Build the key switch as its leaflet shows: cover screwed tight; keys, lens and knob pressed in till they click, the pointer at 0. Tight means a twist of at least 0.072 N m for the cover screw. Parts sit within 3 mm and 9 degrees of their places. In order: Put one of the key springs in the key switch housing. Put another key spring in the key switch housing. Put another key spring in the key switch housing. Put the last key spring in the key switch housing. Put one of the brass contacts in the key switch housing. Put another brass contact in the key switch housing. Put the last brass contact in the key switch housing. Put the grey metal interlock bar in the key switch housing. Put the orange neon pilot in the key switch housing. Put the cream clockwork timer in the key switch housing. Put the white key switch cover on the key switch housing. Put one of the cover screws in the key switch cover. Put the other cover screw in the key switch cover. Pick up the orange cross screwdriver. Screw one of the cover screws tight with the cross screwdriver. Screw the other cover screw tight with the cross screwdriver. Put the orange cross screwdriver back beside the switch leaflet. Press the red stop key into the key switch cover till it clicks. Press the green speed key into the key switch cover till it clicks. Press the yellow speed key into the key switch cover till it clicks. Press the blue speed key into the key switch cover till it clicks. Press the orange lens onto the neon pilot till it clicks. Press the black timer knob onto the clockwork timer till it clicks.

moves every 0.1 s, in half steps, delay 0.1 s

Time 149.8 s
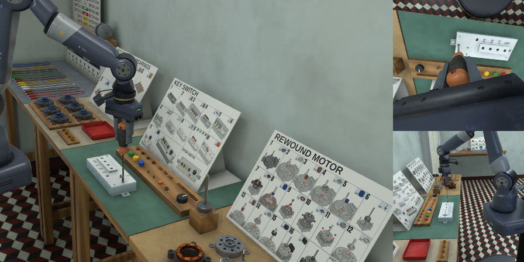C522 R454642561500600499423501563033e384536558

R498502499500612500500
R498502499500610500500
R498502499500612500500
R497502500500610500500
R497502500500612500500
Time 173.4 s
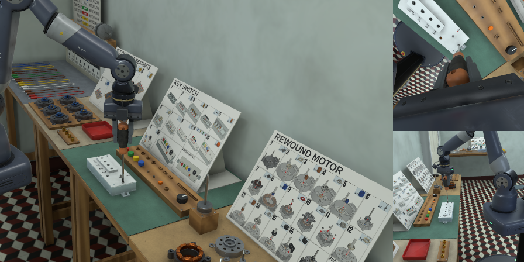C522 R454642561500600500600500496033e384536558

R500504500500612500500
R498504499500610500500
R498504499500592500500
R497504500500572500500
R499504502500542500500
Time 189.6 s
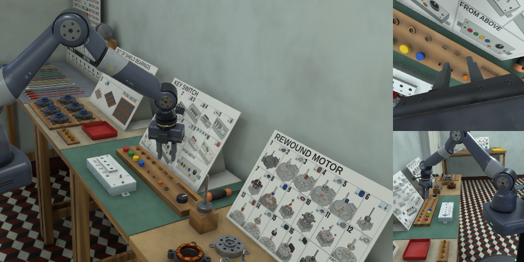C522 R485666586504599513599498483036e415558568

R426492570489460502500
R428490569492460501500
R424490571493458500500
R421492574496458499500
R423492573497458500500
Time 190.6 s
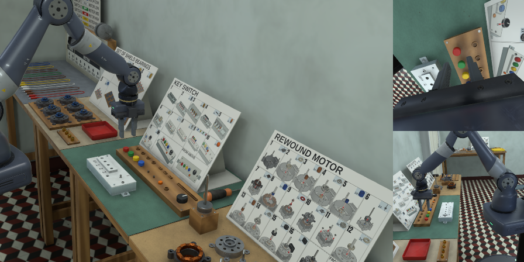C522 R449665623501600500585500553036e397549589

R498540499
R500524500500500500500
hold
R498500499
hold
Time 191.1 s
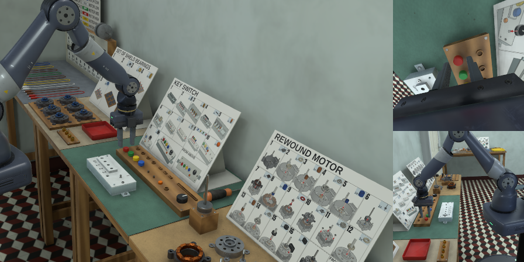C522 R448674624500600500584500555036e401553592

hold
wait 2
R501500496
hold
hold
R498498499
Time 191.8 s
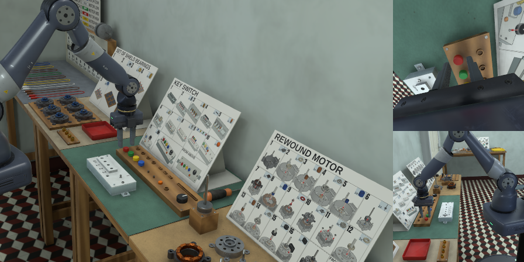C522 R448674624500600500584500555036e401553592

hold
R498500499
R498508499
R498516499
R498520499
R500520497
hold
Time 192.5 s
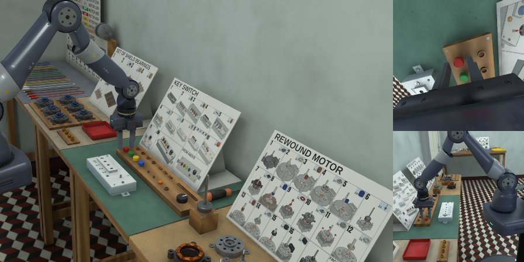C522 R448677624500600500584500555036e402555593

R500502500
hold
R498500499501500498477
hold
hold
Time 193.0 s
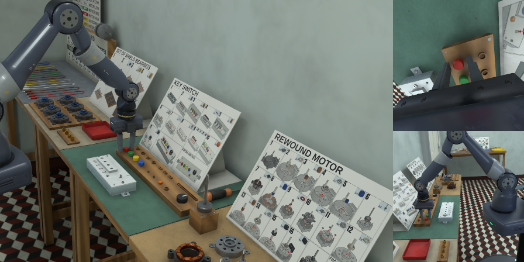C522 R448679624501600500584499555034e403556593

hold
hold
hold
R498492499
R498482499
R498466499
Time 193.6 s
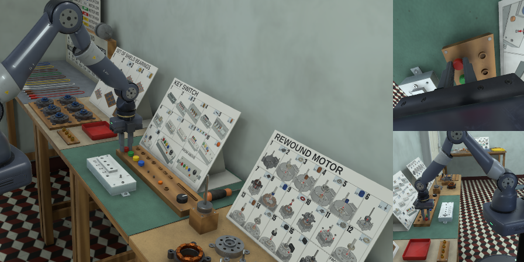C522 R448679624501600500584499555021e402555593

R501446498
R497436493
R490442483499500502500
R477462464
R463482444
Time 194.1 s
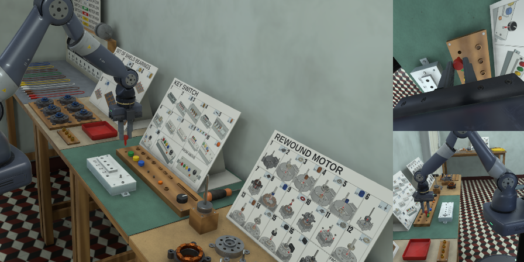C522 R447666622501600500584499555021e396548588

R452494429
R448498418
R450500422
R458506435
R471512455
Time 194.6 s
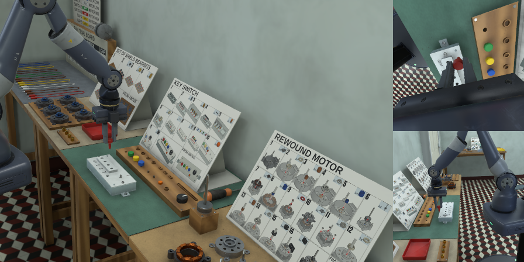C522 R435663604501600500584499555021e387540578

R483518476
R494516491
hold
hold
hold
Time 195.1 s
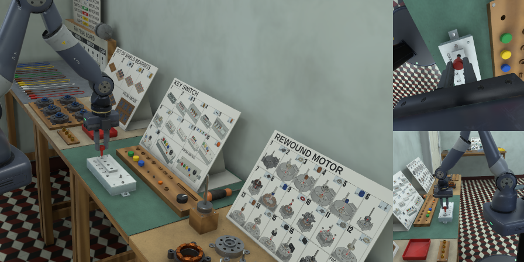C522 R431667597500600500584500555021e387539576

R500500500
R500504500
R500508500
R500510500
R500512500
R498512499
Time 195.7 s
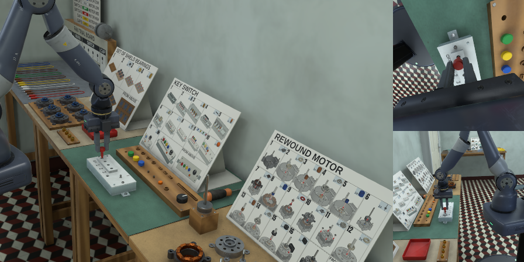C522 R431669598500600500584500555021e388540576

R498510499
R500510500
R500510500
R500510500
R498510499
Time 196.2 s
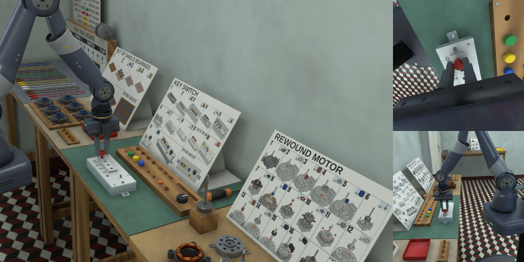C522 R431672598500600500584500555021e391541578

R498510499
R500512497
R500516497
R498518499500500500500
hold
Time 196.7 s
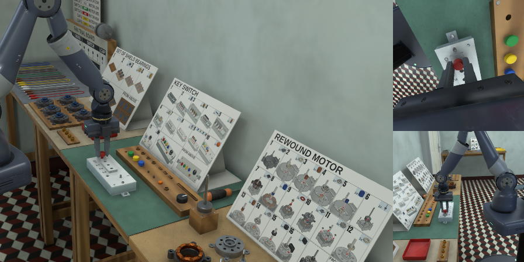C522 R431673598501600500584499555021e392542578

R497512500
R498506499
R498502499
R497500500
hold
hold
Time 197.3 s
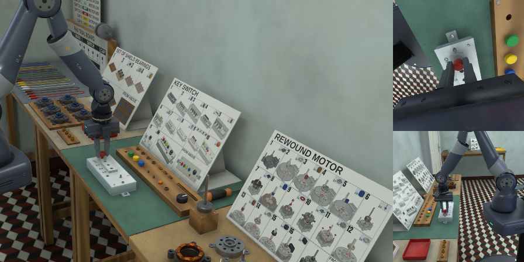C522 R431673598501600500584499555021e392542578

R497502500
R497506500
R497510500
R497514500
R497518500
hold
R498504499
R498500499
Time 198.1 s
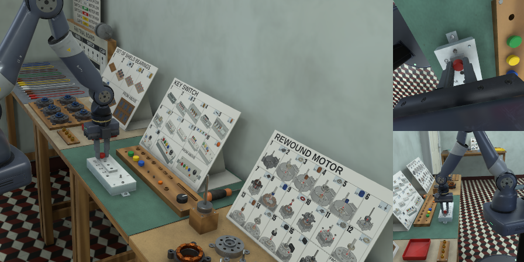C522 R431675598501600500584500555021e393543579

R498494499
R497490500
R499488502
hold
hold
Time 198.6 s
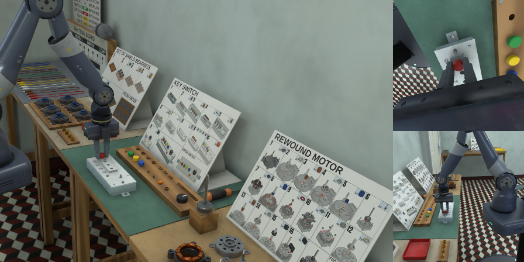C522 R431675598501600499584500555021e393543579

R498498499500500500500
hold
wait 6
R498500499500500500511
hold
hold
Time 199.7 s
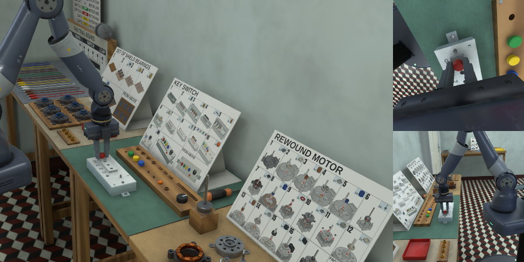C522 R431675598501600499584500555026e393543579

R500498500
hold
R500484500
R500470500502500501504
R508462506
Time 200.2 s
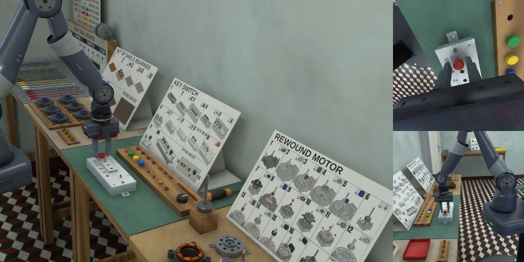C522 R431673598501600500584500555032e392542578

R521464515
R541476532
R559492545
R572500554
R574504555
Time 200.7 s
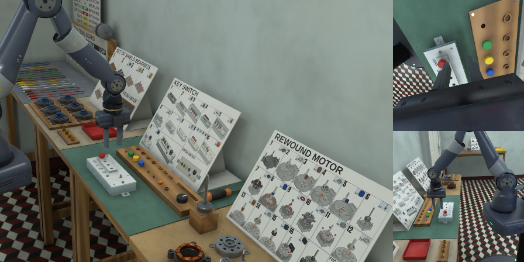C522 R441667606500600500584500555036e392542579

R561518546
R543532533
R524532517
R508524506
R500514500
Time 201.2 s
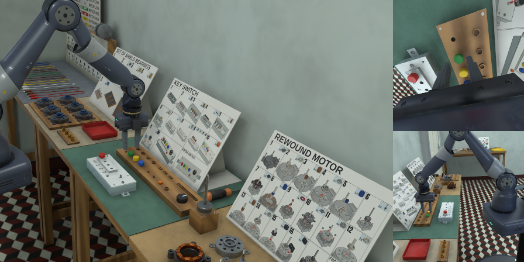C522 R454673615500600500584500555036e403552586

hold
hold
hold
R500508497
R500518497501500498500
R498522499
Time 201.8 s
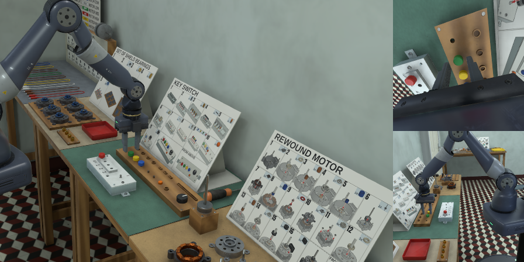C522 R454675615500600500584500555036e404554587

R498518499
R498510499
hold
hold
R500498500500500500464
